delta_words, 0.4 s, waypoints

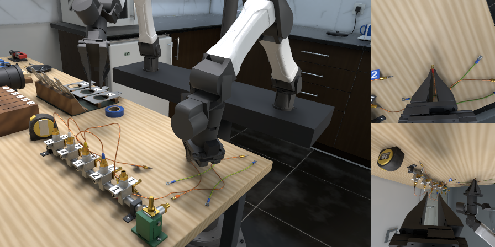R -236 278 806, 12 62 -78, 99 0 15, 25. L 34 406 660, -8 98 17, 91 0 42, 5. Camera 419, 3 43 90, 100 -6 0

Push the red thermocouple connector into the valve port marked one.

R right 0 L left 12 away 11 tipaway 0 close 5
